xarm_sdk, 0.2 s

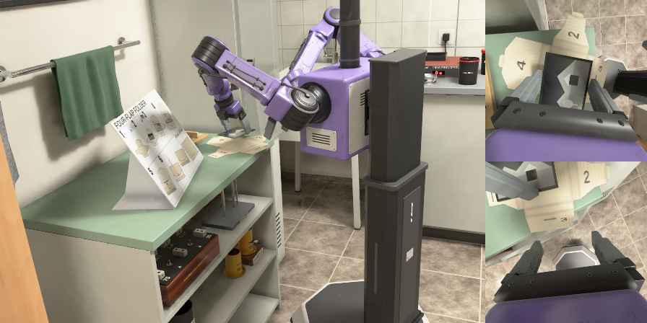R 359 0 69, 42 1 -91, 3 -100 0, 94. L 506 53 72, 2 -42 -91, -100 -4 0, 90. Base. Camera -792 1354 626, 66 -67 -35, -73 -68 -8
right.set_servo_cartesian([359.0, -0.1, 68.6, 179.9, -24.8, 1.8])
right.set_gripper_position(850)
left.set_servo_cartesian([505.9, 53.4, 71.9, 179.9, -25.0, -87.4])
left.set_gripper_position(810)
base.move(0.0, 0.0, 0.0)

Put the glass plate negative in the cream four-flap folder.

right.set_servo_cartesian([359.7, 1.1, 68.5, 179.9, -24.8, 2.3])
left.set_servo_cartesian([508.2, 29.5, 71.7, 179.9, -25.0, -89.9])
left.set_gripper_position(784)
base.move(-0.3, 0.0, 2.1)
